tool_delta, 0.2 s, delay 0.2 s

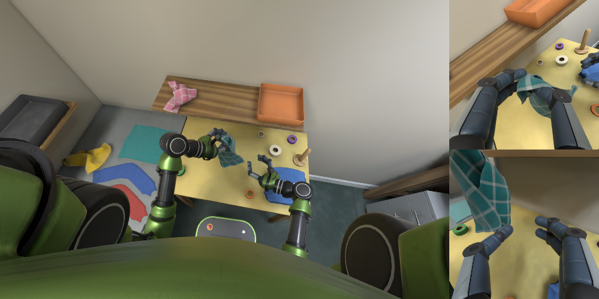R 142 727 313, -41 28 87, 89 -8 44, 36, tips 0 -27 146, 12 26 147, -12 26 147. L -5 606 375, 51 47 72, 60 41 -69, 0, tips 0 4 142, 12 -5 145, -12 -6 144. Base. Camera 957, 0 89 46, 100 0 0

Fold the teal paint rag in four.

R490498495502504501503t500499500i500501500m500501500 L500500500500500500501t500486492i500512494m500512495 B500500500
